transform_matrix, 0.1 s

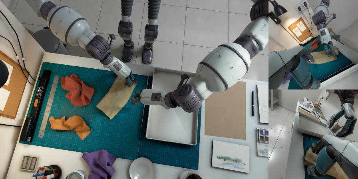R 556 -26 24, 1 1 -100, 51 86 1, 54, tips 22 22 153, 30 94 155, 6 99 155. L 698 114 121, 0 -12 -99, -3 99 -12, 73, tips 21 -11 153, 30 -105 155, 5 -105 155. Base. Camera 924 79 1038, -29 -3 -96, -14 99 1
right matrix: -0.861 0.509 0.012 0.556 0.509 0.861 0.010 -0.026 -0.006 0.015 -1.000 0.024; gripper: 0.054; thumb: 0.022 0.022 0.153; index: 0.030 0.094 0.155; middle: 0.006 0.099 0.155
left matrix: -1.000 -0.031 0.004 0.698 -0.031 0.993 -0.117 0.114 0.000 -0.117 -0.993 0.121; gripper: 0.073; thumb: 0.021 -0.011 0.153; index: 0.030 -0.105 0.155; middle: 0.005 -0.105 0.155
base: 0.000 0.000 0.000

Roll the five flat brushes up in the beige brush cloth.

right matrix: -0.902 0.432 0.003 0.551 0.432 0.902 0.008 -0.036 0.000 0.009 -1.000 0.023; gripper: 0.052; thumb: 0.022 0.023 0.153; middle: 0.006 0.098 0.154
left matrix: -1.000 -0.021 0.005 0.696 -0.021 0.995 -0.099 0.092 -0.002 -0.099 -0.995 0.118; gripper: 0.076; thumb: 0.021 -0.010 0.153; index: 0.030 -0.107 0.155; middle: 0.005 -0.107 0.155
